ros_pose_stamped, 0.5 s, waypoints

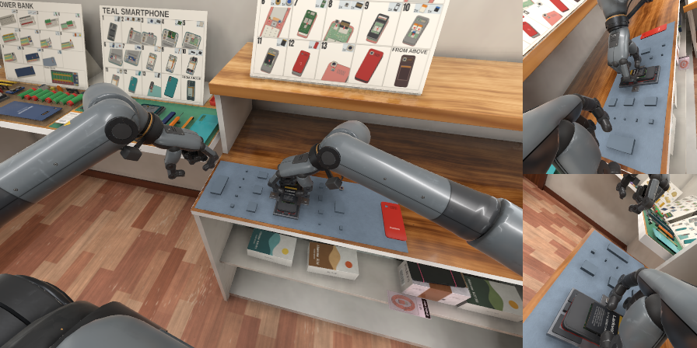R 527 118 25, 1 -1 -100, 0 100 -1, 16, tips 17 24 108, 26 67 109, 6 45 64, -13 42 57. L 431 340 108, 0 0 -100, -81 59 1, 25, tips 17 -18 108, 27 -75 109, 6 -44 75, -13 -40 67. Base. Camera 125 32 505, 65 27 -71, 39 -92 0
right_pose: {position: {x: 0.5270, y: 0.1178, z: 0.0246}, orientation: {x: 0.000, y: 1.000, z: -0.007, w: 0.004}}
right_gripper: {position: 0.0160}
right_thumb: {thumb_x: 0.0171, thumb_y: 0.0236, thumb_z: 0.1081}
right_index: {index_x: 0.0258, index_y: 0.0673, index_z: 0.1091}
right_middle: {middle_x: 0.0056, middle_y: 0.0448, middle_z: 0.0639}
right_ring: {ring_x: -0.0135, ring_y: 0.0422, ring_z: 0.0571}
left_pose: {position: {x: 0.4310, y: 0.3399, z: 0.1083}, orientation: {x: 0.454, y: -0.891, z: -0.003, w: 0.000}}
left_gripper: {position: 0.0246}
left_thumb: {thumb_x: 0.0170, thumb_y: -0.0181, thumb_z: 0.1077}
left_index: {index_x: 0.0265, index_y: -0.0746, index_z: 0.1093}
left_middle: {middle_x: 0.0056, middle_y: -0.0437, middle_z: 0.0748}
left_ring: {ring_x: -0.0131, ring_y: -0.0401, ring_z: 0.0667}
base: {forward: 0.0000, left: 0.0000, turn_left: 0.000}

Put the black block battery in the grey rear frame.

right_pose: {position: {x: 0.5272, y: 0.1177, z: 0.0190}, orientation: {x: 0.000, y: 1.000, z: -0.006, w: 0.005}}
right_gripper: {position: 0.0163}
right_thumb: {thumb_x: 0.0172, thumb_y: 0.0226, thumb_z: 0.1080}
right_index: {index_x: 0.0258, index_y: 0.0674, index_z: 0.1091}
right_ring: {ring_x: -0.0132, ring_y: 0.0413, ring_z: 0.0579}
left_pose: {position: {x: 0.4315, y: 0.3402, z: 0.1088}, orientation: {x: 0.458, y: -0.889, z: 0.000, w: -0.003}}
left_thumb: {thumb_x: 0.0170, thumb_y: -0.0180, thumb_z: 0.1076}
left_index: {index_x: 0.0262, index_y: -0.0747, index_z: 0.1093}
left_middle: {middle_x: 0.0056, middle_y: -0.0438, middle_z: 0.0744}
left_ring: {ring_x: -0.0133, ring_y: -0.0400, ring_z: 0.0662}
base: {forward: 0.0000, left: 0.0000, turn_left: 0.001}
